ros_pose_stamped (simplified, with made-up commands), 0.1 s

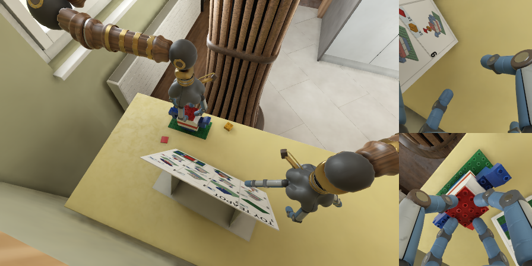R 383 -107 829, 0 0 -100, 100 0 0, 44, tips 0 -31 179, 33 0 179, 0 33 179, -33 0 179. L 579 340 827, 0 0 -100, -99 -13 0, 76, tips 0 48 179, 145 0 159, 0 -48 178, -146 0 158. Base. Camera 785 94 1493, -43 -16 -89, -35 94 0
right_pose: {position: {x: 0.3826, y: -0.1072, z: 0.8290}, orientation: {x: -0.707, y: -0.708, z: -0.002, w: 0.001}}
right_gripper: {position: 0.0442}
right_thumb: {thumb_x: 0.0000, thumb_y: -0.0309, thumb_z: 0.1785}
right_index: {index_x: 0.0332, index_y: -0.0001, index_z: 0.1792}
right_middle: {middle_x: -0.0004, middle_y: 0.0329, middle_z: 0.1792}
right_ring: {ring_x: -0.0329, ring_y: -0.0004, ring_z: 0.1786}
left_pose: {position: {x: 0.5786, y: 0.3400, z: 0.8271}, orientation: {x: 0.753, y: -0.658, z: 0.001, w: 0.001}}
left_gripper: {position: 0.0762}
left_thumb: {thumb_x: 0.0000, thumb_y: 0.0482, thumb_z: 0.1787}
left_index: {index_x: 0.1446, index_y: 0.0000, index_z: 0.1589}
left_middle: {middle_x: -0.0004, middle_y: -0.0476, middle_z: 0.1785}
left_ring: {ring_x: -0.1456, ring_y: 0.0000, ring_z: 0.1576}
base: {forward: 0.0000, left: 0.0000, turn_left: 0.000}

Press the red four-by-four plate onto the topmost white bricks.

right_pose: {position: {x: 0.3842, y: -0.1091, z: 0.8276}, orientation: {x: -0.707, y: -0.708, z: 0.000, w: 0.002}}
right_gripper: {position: 0.0291}
right_thumb: {thumb_x: 0.0000, thumb_y: -0.0259, thumb_z: 0.1765}
right_index: {index_x: 0.0242, index_y: 0.0004, index_z: 0.1753}
right_middle: {middle_x: -0.0001, middle_y: 0.0238, middle_z: 0.1755}
right_ring: {ring_x: -0.0247, ring_y: -0.0004, ring_z: 0.1752}
left_pose: {position: {x: 0.5785, y: 0.3401, z: 0.8274}, orientation: {x: 0.753, y: -0.658, z: 0.001, w: 0.001}}
left_gripper: {position: 0.0758}
left_thumb: {thumb_x: 0.0000, thumb_y: 0.0477, thumb_z: 0.1778}
left_index: {index_x: 0.1463, index_y: 0.0000, index_z: 0.1573}
left_middle: {middle_x: -0.0004, middle_y: -0.0477, middle_z: 0.1784}
left_ring: {ring_x: -0.1455, ring_y: 0.0000, ring_z: 0.1578}
base: {forward: -0.0001, left: 0.0000, turn_left: 0.000}
